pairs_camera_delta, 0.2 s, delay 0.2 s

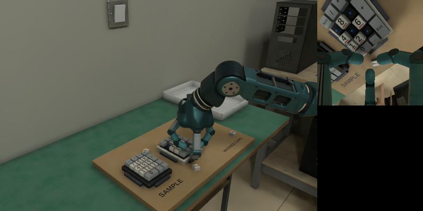R 90 127 745, -4 89 46, 88 24 -40, 27, tips 0 -22 137, 19 11 136, -19 11 136. Base. Camera 1350, 0 -91 -43

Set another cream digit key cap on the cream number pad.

position x=+14 y=+16 z=-22 rotation rx=+1.4 ry=-10.2 rz=-3.9 grip=-1 thumb thumb_x=+0 thumb_y=+1 thumb_z=+0 index index_x=+0 index_y=+0 index_z=+0 middle middle_x=+0 middle_y=+0 middle_z=+0
